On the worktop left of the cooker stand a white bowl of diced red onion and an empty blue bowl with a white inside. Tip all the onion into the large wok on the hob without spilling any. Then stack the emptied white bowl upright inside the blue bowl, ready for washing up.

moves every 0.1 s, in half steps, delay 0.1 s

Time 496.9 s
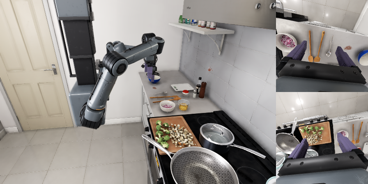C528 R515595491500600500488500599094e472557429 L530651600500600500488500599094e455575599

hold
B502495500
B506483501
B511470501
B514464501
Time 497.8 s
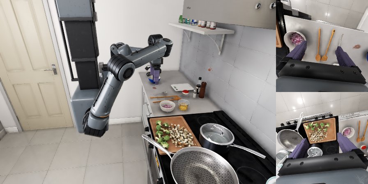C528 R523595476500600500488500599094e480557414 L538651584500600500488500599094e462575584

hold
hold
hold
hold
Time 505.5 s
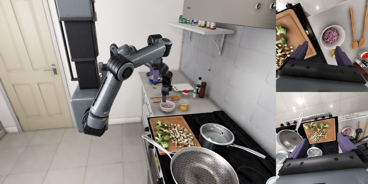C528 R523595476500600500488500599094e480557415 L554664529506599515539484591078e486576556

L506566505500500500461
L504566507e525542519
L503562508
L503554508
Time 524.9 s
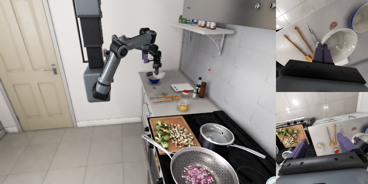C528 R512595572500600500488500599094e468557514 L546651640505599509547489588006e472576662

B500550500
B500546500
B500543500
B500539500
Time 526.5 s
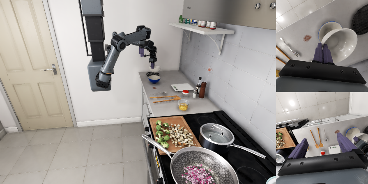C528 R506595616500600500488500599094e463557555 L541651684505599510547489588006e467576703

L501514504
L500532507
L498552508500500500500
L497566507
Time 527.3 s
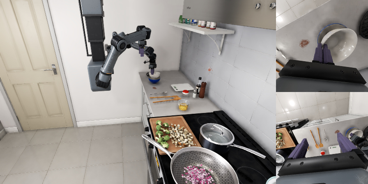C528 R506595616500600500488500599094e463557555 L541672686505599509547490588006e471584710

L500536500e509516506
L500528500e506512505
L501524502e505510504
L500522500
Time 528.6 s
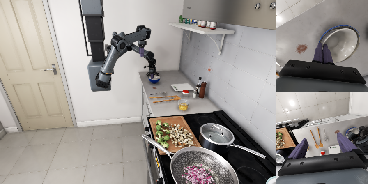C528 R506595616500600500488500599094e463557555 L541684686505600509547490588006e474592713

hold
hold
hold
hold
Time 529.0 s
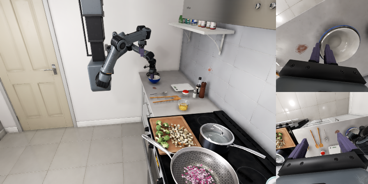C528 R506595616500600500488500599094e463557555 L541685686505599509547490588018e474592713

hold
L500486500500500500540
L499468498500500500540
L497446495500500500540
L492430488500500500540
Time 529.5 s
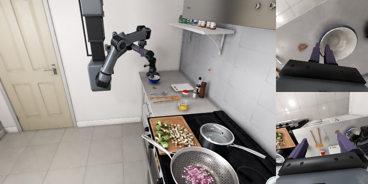C528 R506595616500600500488500599094e463557555 L540678685505600509547490588030e473589712

L484422480500500500540e477456484
L476422472500500500540
L472432466500500500535e475458481
L471444464e473456475
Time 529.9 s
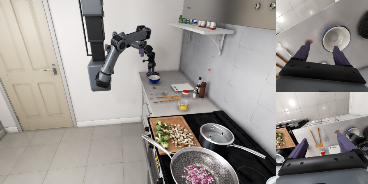C528 R506595616500600500488500599094e463557555 L536663681505599509547490588080e469582710

L477462470e478466479
L484478480
L492492491
L498498497
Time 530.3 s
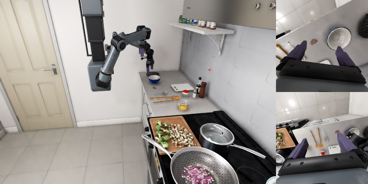C528 R506595616500600500488500599094e463557555 L532656675505599509547490588094e464575706

hold
L500500500
hold
hold
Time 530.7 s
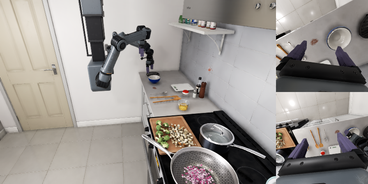C528 R506595616500600500488500599094e463557555 L532656675505599509547490588094e464575706

hold
hold
hold
hold
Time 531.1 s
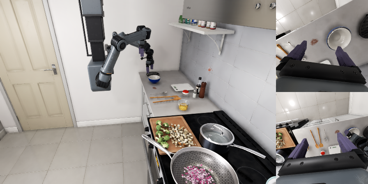C528 R506595616500600500488500599094e463557555 L532656675505599509547490588094e464575706

done
